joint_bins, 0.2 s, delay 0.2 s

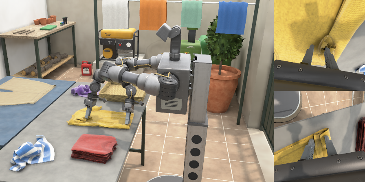R joints 80 15 -105 129 -48 -28 10, 327 34 27, 0 55 -84, -1 84 55, 30. L joints 97 -18 -127 57 -70 11 -12, 607 2 33, 22 23 -95, -3 97 23, 30. Torso joints 687. Base. Camera -21 1690 923, 16 -92 -37, -98 -18 1

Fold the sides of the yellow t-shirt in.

135 134 128 135 124 134 135 70 130 127 132 125 129 132 126 71 128 128 128 128
